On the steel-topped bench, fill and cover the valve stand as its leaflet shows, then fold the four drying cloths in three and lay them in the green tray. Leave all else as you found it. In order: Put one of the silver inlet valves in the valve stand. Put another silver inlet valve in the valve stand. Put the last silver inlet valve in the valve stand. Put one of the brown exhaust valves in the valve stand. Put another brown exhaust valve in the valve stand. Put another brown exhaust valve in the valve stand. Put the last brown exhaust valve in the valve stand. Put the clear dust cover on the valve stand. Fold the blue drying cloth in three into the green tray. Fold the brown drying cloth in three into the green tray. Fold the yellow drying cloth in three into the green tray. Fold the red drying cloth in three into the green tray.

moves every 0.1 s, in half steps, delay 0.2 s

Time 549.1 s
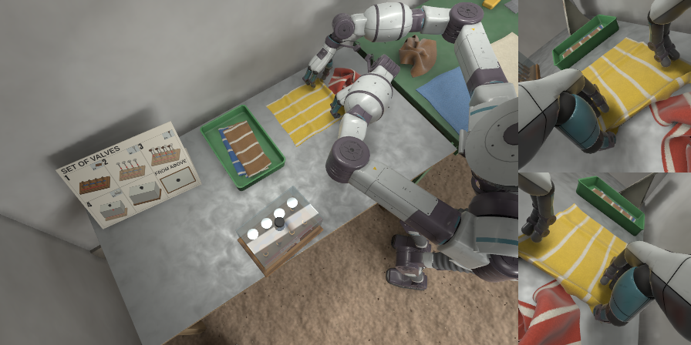C565 R546805508500600501417500444041t521527653i530589655m506589655e676747519 L570807467499600504593499538041t521473653i530412655m506411655e552738371

R476484490 L479484487
R475490489499498499500 L476490487499500499500
R473496487 L473496485496500499500
R470500487 L473500485496500499500e489492483
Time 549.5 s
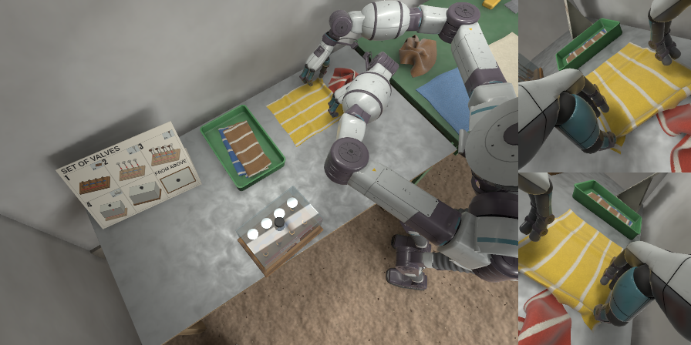C565 R541801506500600500417500444041t521527653i530589655m506589655e672747519 L566803465499600503593500538041t521473653i530412655m506411655e550736368

R470504487 L473504485e489490483
R473508487 L475506486499500499500e490496487
R477510489 L476508487
R480510492 L482508490499500499500
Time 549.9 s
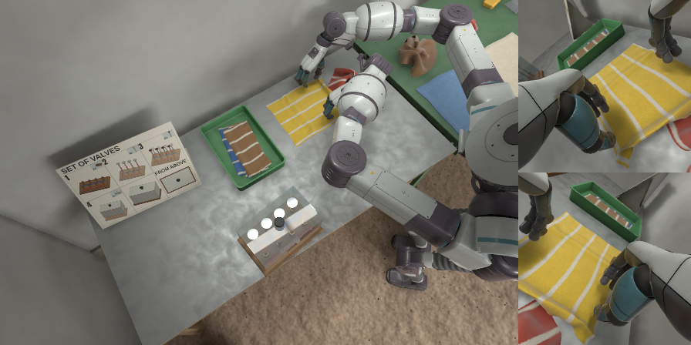C565 R536801503501600500418501443041t521527653i530589655m506589655e666748518 L561803462500600501593500538041t521473653i530412655m506411655e548735365

R486506494 L487508493
R492504497 L490506496
R496502499
hold
